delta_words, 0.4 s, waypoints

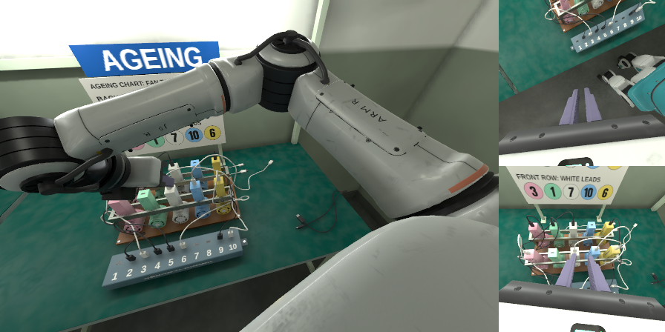R -222 314 286, -3 81 59, 100 1 4, 28. L -384 226 -13, 0 100 0, 100 0 -4, 14. Base. Head -31 42. Camera 566, 0 67 74, 100 0 0

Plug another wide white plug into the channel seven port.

R right 59 up 15 away 46 tipnear 15 cw 34 tipleft 4 L right 0 B500500500 E500500
